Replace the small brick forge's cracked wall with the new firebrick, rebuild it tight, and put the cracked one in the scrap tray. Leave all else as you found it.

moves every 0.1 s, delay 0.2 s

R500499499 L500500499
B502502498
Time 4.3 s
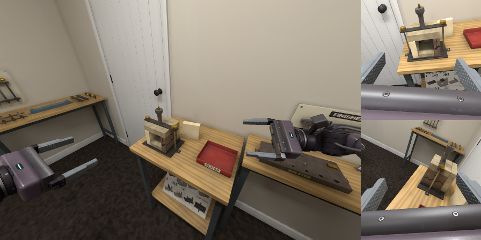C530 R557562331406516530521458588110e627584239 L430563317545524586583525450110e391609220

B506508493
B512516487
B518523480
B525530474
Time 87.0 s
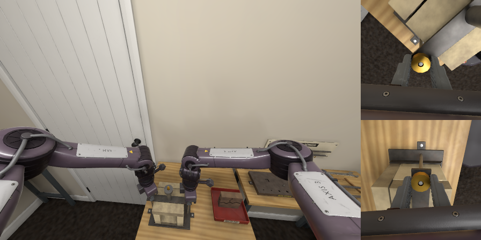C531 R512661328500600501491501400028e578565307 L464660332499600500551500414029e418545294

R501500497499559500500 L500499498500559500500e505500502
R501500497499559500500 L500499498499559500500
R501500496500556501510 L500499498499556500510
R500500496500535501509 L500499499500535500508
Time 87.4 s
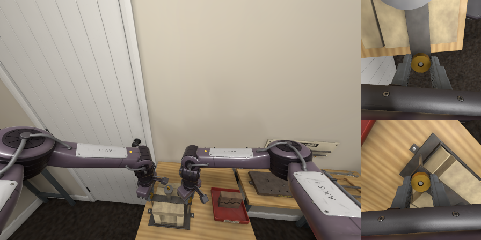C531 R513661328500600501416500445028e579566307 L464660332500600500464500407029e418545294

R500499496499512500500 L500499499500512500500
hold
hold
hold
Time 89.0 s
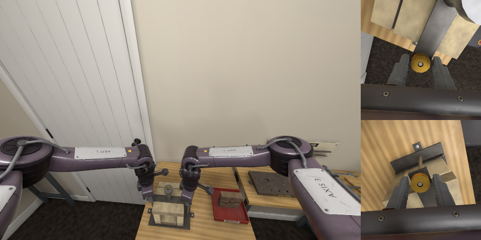C531 R512661328500600500474500403037e577562308 L464660332500600499536499407037e414552293

R501499499500440500500 L500499498500440500500
R501499499500441499500 L500500498500440500500
R500499499501441500500e489484502 L500500499500441500500e498512499
R500500499501441500500 L500499499500441500500
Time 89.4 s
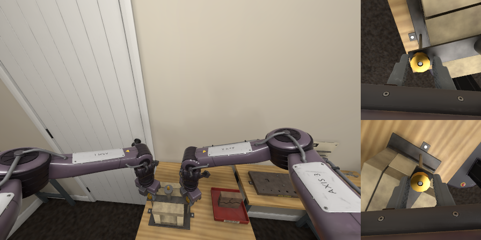C531 R513661328499600500560500420037e575555309 L464661332500600500595500469037e411559292

R500499499500441500500 L500499499500441501500
R500499498500441500500 L500499498500441501500
R501499499500440500500e486483500 L501499499500440501500e502504500
R501499499500440500500e490489500 L501499499500440500500
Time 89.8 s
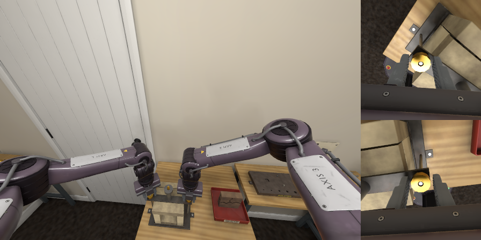C531 R513661328500600500600500496037e571548309 L464660332500600499583500555037e410564291

R500499499501441500500e495497500 L501499499501441500500e503499502
R500500498500441500500e498501500 L500500498500441501500e503500501
R501499499500440500500e499502501 L501499499500441501500e504499503
R501499499500440500500e499502501 L500500498500440500500e502500502
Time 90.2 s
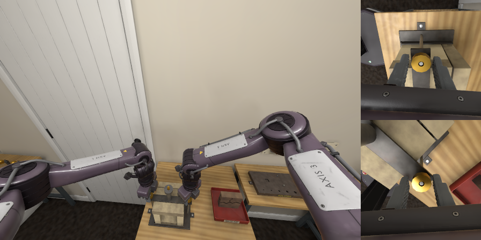C531 R513661328500600500565500576037e568543309 L464661332500600500508500600037e409566290

R500500499500441500500e498501500 L500499499500440500500e503498501
R500500499500441500500e499502501 L500499499500440500500e501501501
R500499499501440500500 L500499499501441500500e503500502
R500499499501441500500 L500499499500441501500
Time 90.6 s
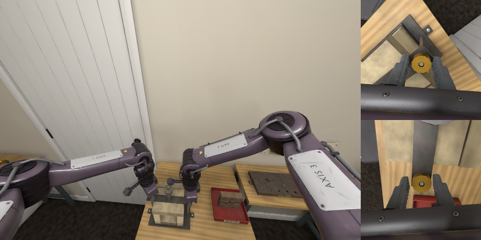C531 R512661328500600500481500598037e567543309 L464661332500600499427500568037e409565291

R500499499500445500478 L501499499500445500478e502508500
R501499498500466500500 L501500498500465500500
R501499498500488500500 L500499499
hold
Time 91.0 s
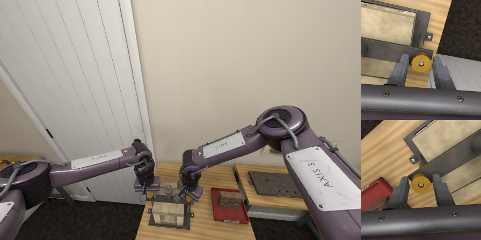C531 R512661328500600500412500548037e564539309 L464661332500600499401500488037e409567290

hold
hold
hold
hold
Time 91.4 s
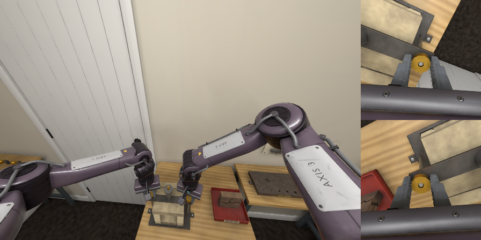C531 R513661328500600500408499538029e563538309 L464661333500600499403500478029e409568290

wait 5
R501500499500525500500 L501500499500525500500
R500500499500550500500e517523503 L502500499500550500500
R501500499500559500500e520530503 L502500499500559500500e505488504
R501500499500560500500 L502500499500560499500
R502500499499560501500 L502500499500559499500
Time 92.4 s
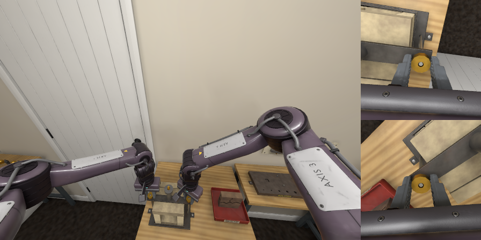C531 R513660328500600501428499569029e567542309 L464660333500600500401500514029e410566291

R502500498500559501500 L502500499500559499500e507486505
R502500498500559500500 L502500499500560499500
R502500497499560500500 L502500499500560500500
R502500497499560500500 L502500498500560500500e509487504
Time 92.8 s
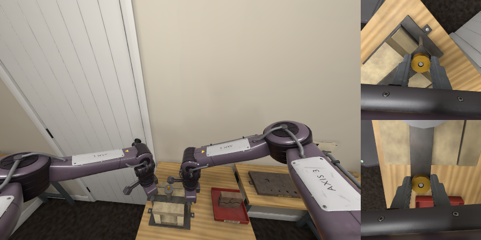C531 R513661328500600501509499600029e573552309 L464661333500600500449500586029e411560292

R502500496500559501500e503514500 L502500498499560500500
R501500496500559501500e503509499 L502500498499560500500
R501500496499559501500e502511499 L502500498500559500500
R501500495498559501500e502512499 L502500498500559500500
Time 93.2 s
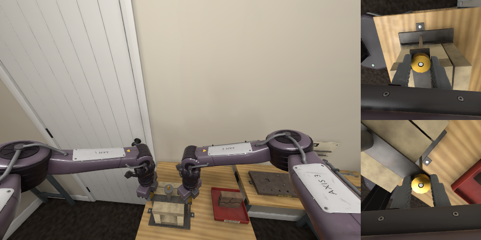C531 R513660328500600501584499555029e577558308 L464660332500600500536500593029e414553293

R500500495499560501500 L502500498499560500500
R500500496499560501500 L502500498499560500500e509494503
R499500496499559501500 L502500498500560499500e505499502
R499500496499559501500e499508499 L502500498500560499500e503500501
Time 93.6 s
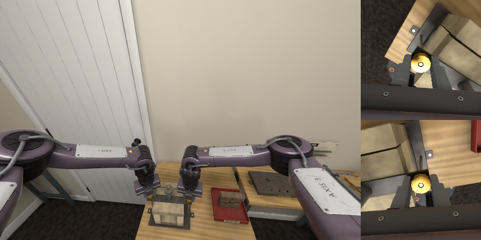C531 R513660328500600501595500468029e578562308 L464660332499600500595501530029e418546294

R499500496499559501500e497500501 L502500498500560499500e502501501
R498500496500559501500e498501501 L502500498499560499500e502504502
R498500497500559501500e497500501 L502500498499560499500e504503502
R498500497499560501500 L502500498499559499500e501504501
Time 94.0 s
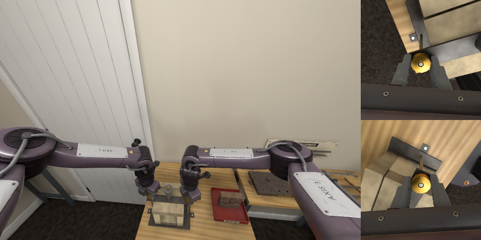C531 R513661328500600501534500406029e578566307 L464661332499600500583501444029e418545294

R498500498500560501500e498501501 L502500498499559499500e500503501
R498500498500559501500e498501500 L501500498499560499500e502504501
R498500498500559501500e497499501 L501500498499560499500
R499500499500559501500e499501500 L501500498499559499500e509493502
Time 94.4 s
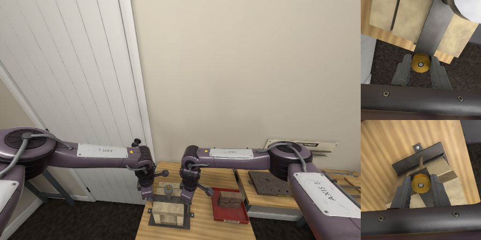C531 R513661328500600501457501410029e578566307 L464661333499600500519500402029e418545294

R499500499500556501510 L501500498499556500510
R499500499500535501508 L501500499499535500508
R500500499500512501500
L501500499500502500500
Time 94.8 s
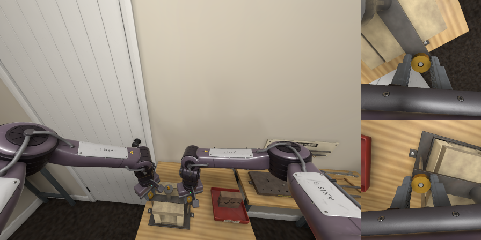C531 R513661328501600500401501485029e579567307 L464661333500600500428500430029e421542295

hold
R500499499 L500499498
R500499498500496500500 L500499498500495500500
R500499498500476500500 L500499499500475500500
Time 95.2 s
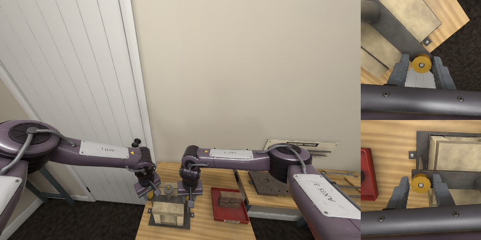C531 R513661328500600500400500496037e579568307 L464661333500600500421500439037e422541295

R500499499500454500500e495489503 L500499499500454500500
R500499500501444500500 L499499499500444500500
R499499499500443500500 L499500499500443501500
R499499498500443500500e493486503 L500500499500443501500
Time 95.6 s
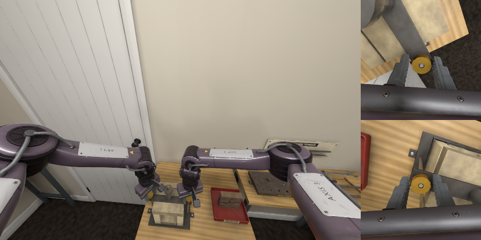C531 R513661328500600500408500461037e578566308 L464661333500600500447500415037e419544295

R500499499500442500500 L500499498500442500500
R501499499501442500500 L500499498501442500500
R501500499501442500500e493486502 L500499499501442500500
R500499499500442500500 L500499499500443500500
